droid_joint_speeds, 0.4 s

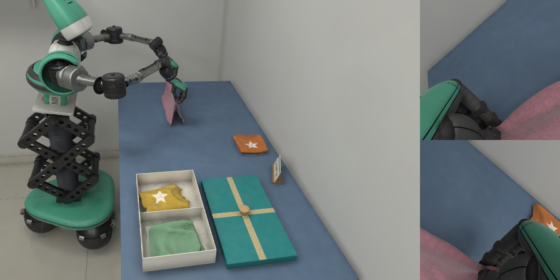R joints 105 44 -93 96 69 -72 56, 597 -149 144, -11 1 -99, 99 -1 -11, 0, tips 16 39 124, 22 51 126, 4 48 125, -12 47 122, -28 49 109. L joints 99 43 -85 96 66 -77 54, 594 143 141, -12 1 -99, -99 0 12, 0, tips 15 -41 124, 22 -51 126, 4 -47 125, -13 -47 122, -28 -49 109. Torso joints 209. Base. Camera 325 -1895 990, 22 82 -52, 97 -22 7

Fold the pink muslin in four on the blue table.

[0.15, 0.08, 0.15, 0.17, 0.36, -0.42, -0.02, 1.00, 0.000, 0.000, 0.000, 0.000, 0.000, 0.000, 0.000, 0.000, 0.000, 0.000, 0.000, 0.000, 0.000, 0.000, 0.000, 0.14, 0.08, 0.16, 0.18, 0.36, -0.41, 0.00, 1.00, 0.000, 0.000, 0.000, 0.000, 0.000, 0.000, 0.000, 0.000, 0.000, 0.000, 0.000, 0.000, 0.000, 0.000, 0.000, 0.000, 0.000, 0.000, 0.000]
